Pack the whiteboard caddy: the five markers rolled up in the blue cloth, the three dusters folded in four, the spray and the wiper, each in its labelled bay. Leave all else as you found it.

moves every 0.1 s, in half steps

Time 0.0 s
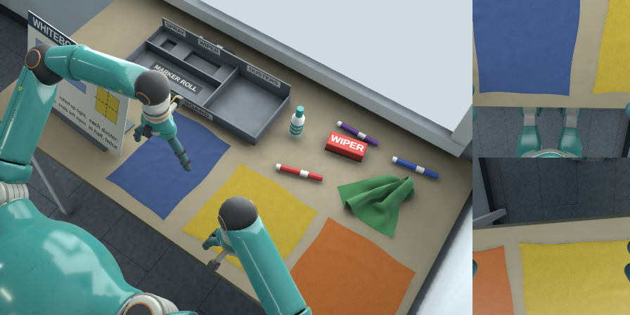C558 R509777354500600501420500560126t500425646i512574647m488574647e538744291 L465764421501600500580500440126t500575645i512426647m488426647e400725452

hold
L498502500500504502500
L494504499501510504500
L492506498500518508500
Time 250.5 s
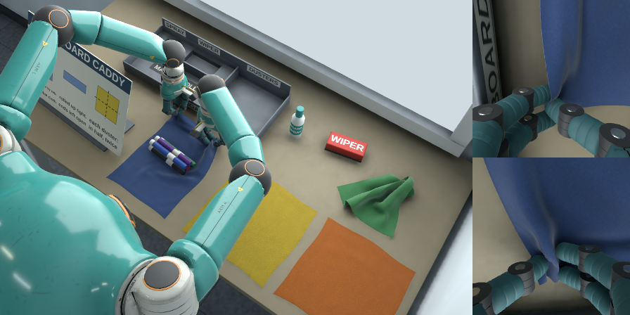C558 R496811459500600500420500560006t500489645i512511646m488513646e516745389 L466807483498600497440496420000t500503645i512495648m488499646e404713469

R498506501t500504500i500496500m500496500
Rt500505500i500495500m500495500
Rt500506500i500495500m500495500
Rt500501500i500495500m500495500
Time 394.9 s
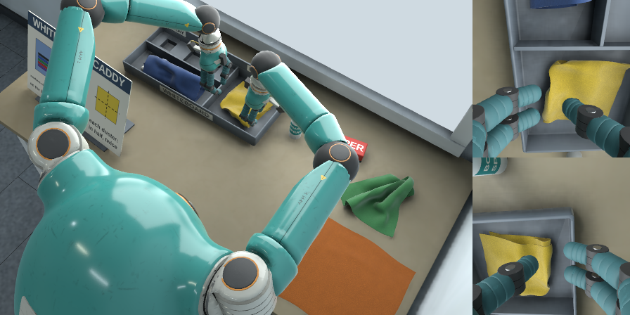C558 R525784462495599516440510421026t500478646i512521647m488521647e561725388 L498784490515599495560495580018t500518645i512483646m488483647e423700470

R535500416489500493500m500517500
R539500409487500493500
R539502409487500495500
R538502411487502495500
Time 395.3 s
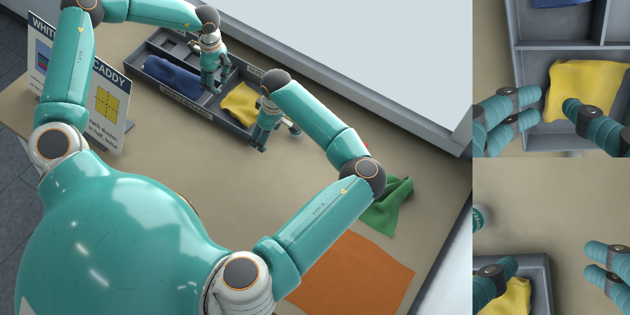C558 R534784443500600508440507420058t500462646i512537647m488537647e573723376 L498784490515599495560495580018t500518645i512483646m488483647e423700470

R536502412487502493500
R534502414487500493500e535486451
R533502417487500495500e530484452
R532500421487500495500
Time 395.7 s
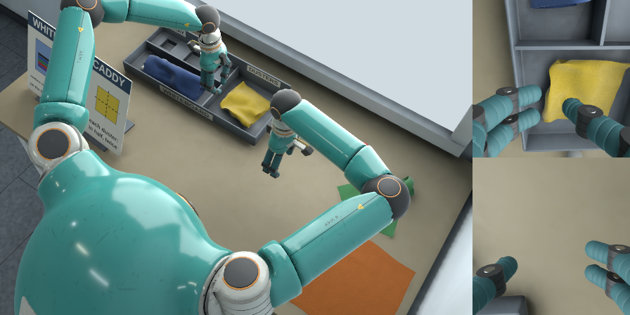C558 R541784424505600500440503420059t500461646i512537647m488537647e581721365 L498784490515599495560495580018t500518645i512483646m488483647e423700470

R531502423487500493500
R529504425487500493500
R528506427487500493500
R528510429489500493500
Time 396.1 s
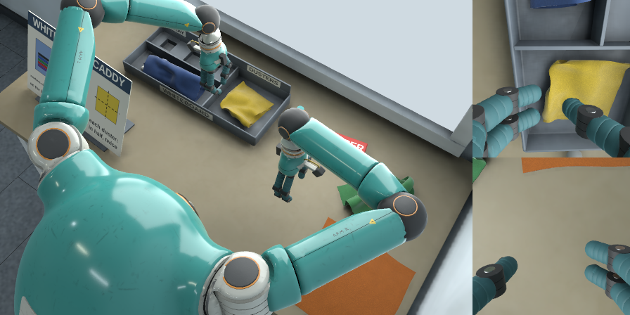C558 R548785407511599491440499420059t500461646i512537647m488537647e586719355 L498784490515599495560495580018t500518645i512483646m488483647e423700470

R525514430489500493500
R525516432490500491500
R525518434490500491500
R525522434489500493500
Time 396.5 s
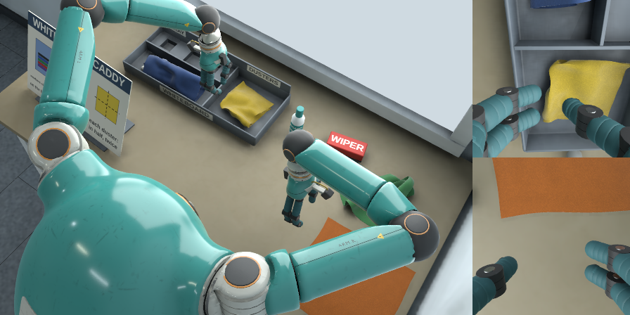C558 R553789391517597484440497420059t500461646i512537647m488537647e590719345 L498784490515599495560495580018t500518645i512483646m488483647e423700470

R524524436489500493500e509498463
R522526437489500493500
R518526443491500494500
R515522454493500494500
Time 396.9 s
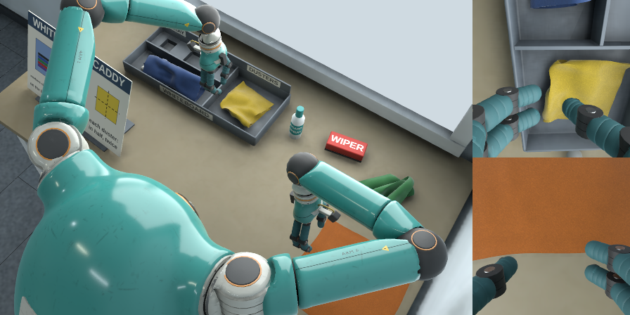C558 R558794377521595477440494420059t500461646i512537647m488537647e592720337 L498784490515599495560495580018t500518645i512483646m488483647e423700470

R512516468495500495500
R506508483
R501502496498500500500
hold
